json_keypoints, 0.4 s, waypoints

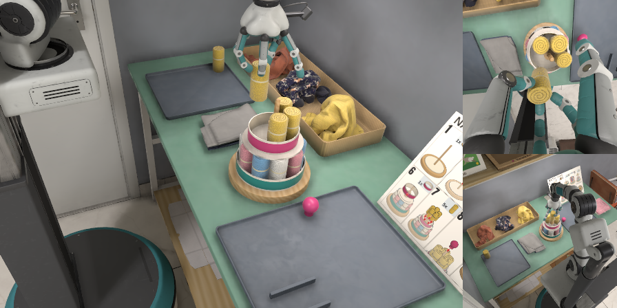R 530 -180 1118, 1 1 -100, -89 -46 -1, 38, tips 0 -27 145, 90 -29 145, 16 21 145, -16 22 146, -96 -31 143. Base. Camera 91 -933 1574, 34 69 -65, 91 -42 3
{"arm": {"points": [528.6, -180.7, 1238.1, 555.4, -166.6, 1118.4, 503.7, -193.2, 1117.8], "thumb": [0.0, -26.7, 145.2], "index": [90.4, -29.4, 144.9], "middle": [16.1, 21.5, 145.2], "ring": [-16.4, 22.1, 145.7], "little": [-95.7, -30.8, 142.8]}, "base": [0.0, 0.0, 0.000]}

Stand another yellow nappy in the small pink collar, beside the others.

{"arm": {"points": [525.5, -213.7, 1231.2, 545.6, -204.1, 1111.2, 506.1, -223.2, 1111.1], "thumb": [0.0, -23.8, 144.3], "index": [90.1, -29.2, 145.1], "middle": [14.5, 20.6, 144.2], "ring": [-13.9, 19.5, 143.8], "little": [-101.3, -33.0, 138.8]}, "base": [0.1, -0.1, 0.000]}
